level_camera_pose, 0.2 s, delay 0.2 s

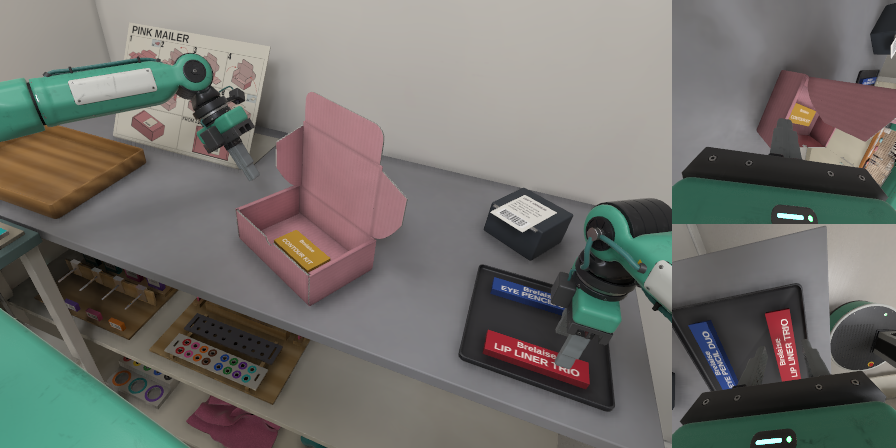R 355 509 395, 0 100 -1, -39 0 -92, 51. L -148 460 751, 52 81 -28, 68 -59 -43, 0. Base. Camera 1423, 3 61 79, 100 -4 0
R589627349500600499461500408051 L463615438552581472568441457000 B500500500

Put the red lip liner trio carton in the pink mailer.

R588636350
